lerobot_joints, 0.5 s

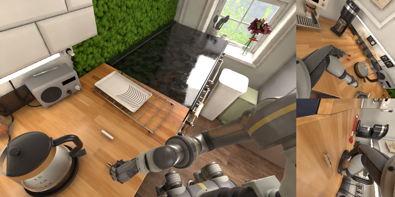R joints 4 13 -8 123 -3 -64 -47, 530 -227 60, 54 -58 -61, 73 68 0, 15, tips 13 20 105, 13 58 105, 5 37 63, -8 33 55, -18 33 50. L joints 44 44 -29 126 49 -66 117, 545 87 296, 28 -91 -30, -87 -37 33, 81, tips 13 10 103, 18 -89 104, 3 -89 105, -11 -90 102, -24 -88 86. Torso joints 316. Camera 506 -81 641, -23 -60 -76, -97 22 12
{"right_j1.pos": 4.1, "right_j2.pos": 13.1, "right_j3.pos": -7.8, "right_j4.pos": 123.1, "right_j5.pos": -3.1, "right_j6.pos": -63.7, "right_j7.pos": -46.7, "right_grip.pos": 19, "right_thumb_x.pos": 12.5, "right_thumb_y.pos": 19.8, "right_thumb_z.pos": 104.6, "right_index_x.pos": 12.8, "right_index_y.pos": 58.3, "right_index_z.pos": 105.3, "right_middle_x.pos": 5.4, "right_middle_y.pos": 36.6, "right_middle_z.pos": 62.7, "right_ring_x.pos": -8.4, "right_ring_y.pos": 33.5, "right_ring_z.pos": 55.2, "right_little_x.pos": -18.1, "right_little_y.pos": 33.0, "right_little_z.pos": 50.4, "left_j1.pos": 44.4, "left_j2.pos": 43.7, "left_j3.pos": -28.6, "left_j4.pos": 126.3, "left_j5.pos": 49.2, "left_j6.pos": -66.3, "left_j7.pos": 116.8, "left_grip.pos": 100, "left_thumb_x.pos": 12.6, "left_thumb_y.pos": 10.3, "left_thumb_z.pos": 103.3, "left_index_x.pos": 17.7, "left_index_y.pos": -89.0, "left_index_z.pos": 104.3, "left_middle_x.pos": 3.4, "left_middle_y.pos": -89.5, "left_middle_z.pos": 105.3, "left_ring_x.pos": -10.6, "left_ring_y.pos": -90.1, "left_ring_z.pos": 102.1, "left_little_x.pos": -23.6, "left_little_y.pos": -87.9, "left_little_z.pos": 85.7, "t1.pos": 316.4}

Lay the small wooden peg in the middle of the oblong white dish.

{"right_j1.pos": 1.2, "right_j2.pos": 13.2, "right_j3.pos": -7.8, "right_j4.pos": 116.8, "right_j5.pos": -4.3, "right_j6.pos": -54.5, "right_j7.pos": -45.5, "right_grip.pos": 19, "right_thumb_x.pos": 12.4, "right_thumb_y.pos": 19.5, "right_thumb_z.pos": 104.7, "right_index_x.pos": 12.6, "right_index_y.pos": 58.6, "right_index_z.pos": 105.3, "right_middle_x.pos": 5.4, "right_middle_y.pos": 37.4, "right_middle_z.pos": 62.2, "right_ring_x.pos": -8.5, "right_ring_y.pos": 33.6, "right_ring_z.pos": 55.8, "right_little_x.pos": -17.9, "right_little_y.pos": 33.0, "right_little_z.pos": 50.6, "left_j1.pos": 44.4, "left_j2.pos": 43.7, "left_j3.pos": -28.6, "left_j4.pos": 126.4, "left_j5.pos": 49.2, "left_j6.pos": -66.3, "left_j7.pos": 116.8, "left_grip.pos": 100, "left_thumb_x.pos": 12.6, "left_thumb_y.pos": 10.3, "left_thumb_z.pos": 103.3, "left_index_x.pos": 17.7, "left_index_y.pos": -89.0, "left_index_z.pos": 104.3, "left_middle_x.pos": 3.3, "left_middle_y.pos": -89.5, "left_middle_z.pos": 105.3, "left_ring_x.pos": -10.6, "left_ring_y.pos": -90.1, "left_ring_z.pos": 102.1, "left_little_x.pos": -23.6, "left_little_y.pos": -87.9, "left_little_z.pos": 85.7, "t1.pos": 316.3}
